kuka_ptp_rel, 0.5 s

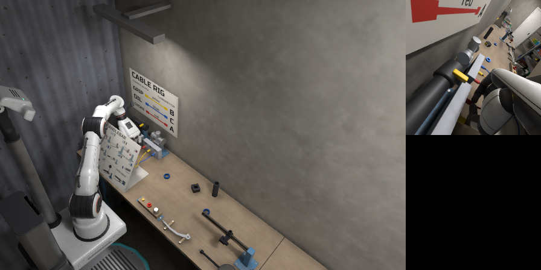R joints -42 48 69 -55 103 107, 584 349 44, 2 10 -99, 0 -99 -10, 0, tips 24 54 155, 26 78 156, 9 64 89, -14 60 80, -31 59 72. Torso joints 528. Base. Camera -222 -851 1439, 58 46 -68, 67 -74 8

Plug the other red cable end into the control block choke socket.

PTP_REL {A1 0.00, A2 -0.13, A3 0.13, A4 0.00, A5 0.00, A6 0.00}
GRIP(2.3)
SET_thumb({thumb_x 0.0, thumb_y -16.0, thumb_z 4.7})
SET_index({index_x -2.1, index_y 16.1, index_z 3.8})
SET_middle({middle_x 0.0, middle_y -4.0, middle_z 12.2})
SET_ring({ring_x -0.4, ring_y -2.6, ring_z 11.9})
SET_little({little_x -0.2, little_y -2.6, little_z 9.7})
SET_base({forward -0.4, left -0.1, turn_left 0.04})
